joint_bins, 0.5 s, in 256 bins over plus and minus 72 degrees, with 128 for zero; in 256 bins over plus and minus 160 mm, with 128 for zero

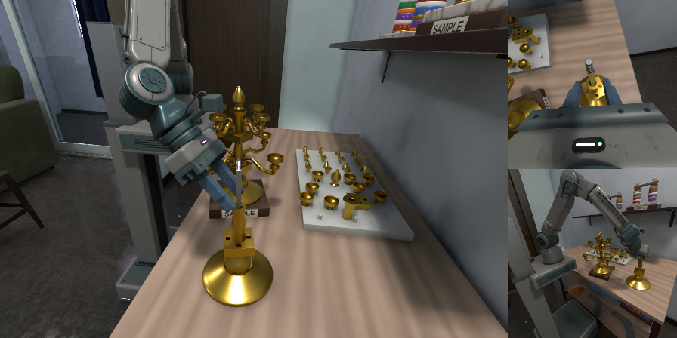R joints 71 38 -2 100 63 42 -115, 365 -521 195, 64 -8 -77, -12 -99 1, 41. Torso joints 577. Base. Camera 439 -885 439, -9 89 -45, 99 12 3

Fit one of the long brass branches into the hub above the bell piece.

128 101 122 139 115 141 142 95 128 128 128 128
